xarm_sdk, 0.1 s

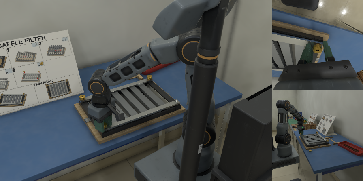R 309 243 49, -1 -1 -100, -33 95 -1, 33. Base. Camera -436 638 766, 67 -49 -56, -59 -81 1
arm.set_servo_cartesian([309.4, 243.2, 49.1, -179.6, -0.5, -161.0])
arm.set_gripper_position(300)
base.move(0.0, 0.0, 0.0)

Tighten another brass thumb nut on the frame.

arm.set_servo_cartesian([309.4, 243.0, 49.0, -179.6, -0.4, -150.5])
arm.set_gripper_position(1)
base.move(-0.2, 0.0, 0.0)
